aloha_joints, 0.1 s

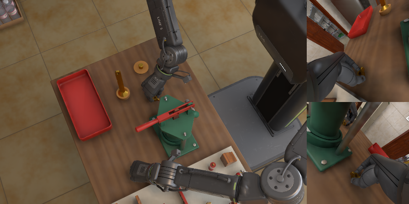R joints 94 41 -125 119 31 -53 92, 475 -113 14, 0 0 -100, 97 26 0, 6, tips 13 25 104, 13 50 106, 6 38 53, -9 36 47, -18 35 42. L joints 85 31 -111 73 96 -29 -6, 625 111 13, 0 0 -100, -71 71 0, 6, tips 14 -25 105, 13 -50 106, 5 -37 55, -8 -35 49, -18 -34 45. Torso joints 644. Base. Camera 664 347 1148, -14 -36 -92, -90 43 -3
[1.476, 0.543, -1.931, 1.271, 1.672, -0.511, -0.097, 0.08, 0.014, -0.025, 0.105, 0.013, -0.050, 0.106, 0.005, -0.037, 0.055, -0.008, -0.035, 0.049, -0.018, -0.034, 0.045, 1.634, 0.710, -2.187, 2.082, 0.541, -0.925, 1.607, 0.07, 0.013, 0.025, 0.104, 0.013, 0.050, 0.106, 0.006, 0.038, 0.053, -0.009, 0.036, 0.047, -0.018, 0.035, 0.042, 0.644, 0.000, 0.000, 0.000]

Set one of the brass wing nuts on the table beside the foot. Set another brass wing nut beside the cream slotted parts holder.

[1.476, 0.542, -1.930, 1.270, 1.674, -0.513, -0.098, 0.00, 0.014, -0.027, 0.105, 0.013, -0.048, 0.106, 0.005, -0.037, 0.054, -0.009, -0.035, 0.049, -0.018, -0.034, 0.045, 1.634, 0.710, -2.188, 2.081, 0.541, -0.924, 1.607, 0.00, 0.013, 0.028, 0.103, 0.013, 0.047, 0.105, 0.006, 0.038, 0.053, -0.009, 0.036, 0.047, -0.018, 0.035, 0.042, 0.644, 0.000, 0.000, 0.000]
